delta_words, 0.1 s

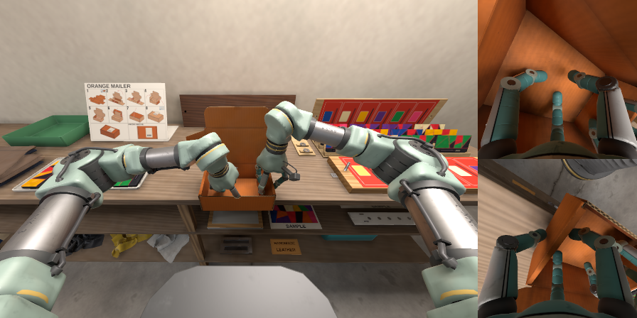R 93 405 381, -8 100 -1, -100 -8 -1, 41, tips 0 -28 146, 25 15 147, -24 15 147. L -31 430 392, 17 92 36, 39 -40 83, 39, tips 0 28 147, 23 -14 146, -24 -14 146. Base. Head 0 37. Camera 453, 0 61 79, 100 0 0

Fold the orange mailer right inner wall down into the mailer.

R right 1 down 17 tipright 6 close 1t500500501i500498499m500498500 L left 1 down 11 near 1 tipaway 0 open 16t500501501i507492503m489490504 B500500500 E500500
